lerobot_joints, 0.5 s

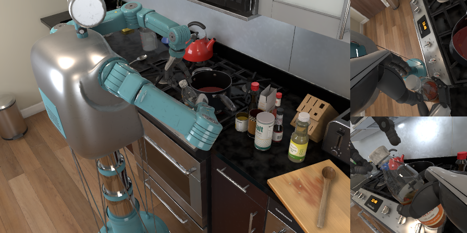R joints 44 65 -83 113 -15 4 133, 373 -125 1120, -12 83 -55, 97 21 10, 37, tips 16 20 123, 21 73 124, 4 71 125. L joints 97 -9 -94 80 103 -95 -155, 358 -102 1229, 18 -40 -90, 40 -80 44, 63, tips 15 -8 125, 21 -85 126, 4 -85 125. Torso joints 537. Camera -377 -1111 1993, 45 66 -60, 79 -60 -7
{"right_j1.pos": 44.2, "right_j2.pos": 65.4, "right_j3.pos": -82.6, "right_j4.pos": 113.4, "right_j5.pos": -14.9, "right_j6.pos": 4.3, "right_j7.pos": 133.4, "right_grip.pos": 38, "right_thumb_x.pos": 15.6, "right_thumb_y.pos": 20.1, "right_thumb_z.pos": 123.3, "right_index_x.pos": 20.6, "right_index_y.pos": 72.9, "right_index_z.pos": 124.4, "right_middle_x.pos": 4.1, "right_middle_y.pos": 70.7, "right_middle_z.pos": 125.4, "left_j1.pos": 97.2, "left_j2.pos": -9.4, "left_j3.pos": -94.4, "left_j4.pos": 79.7, "left_j5.pos": 102.7, "left_j6.pos": -95.2, "left_j7.pos": -155.3, "left_grip.pos": 65, "left_thumb_x.pos": 15.3, "left_thumb_y.pos": -7.5, "left_thumb_z.pos": 124.6, "left_index_x.pos": 21.1, "left_index_y.pos": -85.4, "left_index_z.pos": 125.8, "left_middle_x.pos": 3.7, "left_middle_y.pos": -84.9, "left_middle_z.pos": 125.0, "t1.pos": 536.6}

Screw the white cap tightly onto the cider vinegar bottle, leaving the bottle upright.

{"right_j1.pos": 44.2, "right_j2.pos": 65.5, "right_j3.pos": -82.7, "right_j4.pos": 113.7, "right_j5.pos": -15.0, "right_j6.pos": 4.0, "right_j7.pos": 133.4, "right_grip.pos": 22, "right_thumb_x.pos": 17.0, "right_thumb_y.pos": 39.5, "right_thumb_z.pos": 119.3, "right_index_x.pos": 21.6, "right_index_y.pos": 61.9, "right_index_z.pos": 122.4, "right_middle_x.pos": 4.3, "right_middle_y.pos": 62.3, "right_middle_z.pos": 122.6, "left_j1.pos": 98.2, "left_j2.pos": -7.9, "left_j3.pos": -93.3, "left_j4.pos": 82.0, "left_j5.pos": 103.5, "left_j6.pos": -96.1, "left_j7.pos": -154.3, "left_grip.pos": 65, "left_thumb_x.pos": 14.9, "left_thumb_y.pos": -7.7, "left_thumb_z.pos": 124.6, "left_index_x.pos": 21.1, "left_index_y.pos": -85.6, "left_index_z.pos": 125.8, "left_middle_x.pos": 3.7, "left_middle_y.pos": -85.2, "left_middle_z.pos": 125.0, "t1.pos": 536.7}
